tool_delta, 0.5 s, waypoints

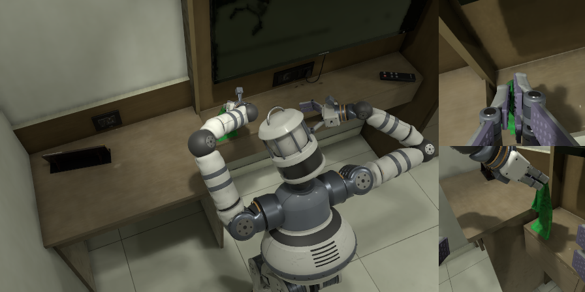R 295 1241 1020, -93 36 12, 18 13 98, 120. L 25 1305 1143, -32 64 70, 95 23 22, 4. Camera 1462, -1 81 59, 100 1 0

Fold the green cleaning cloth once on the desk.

R500500500500500500500 L538441441501506542496
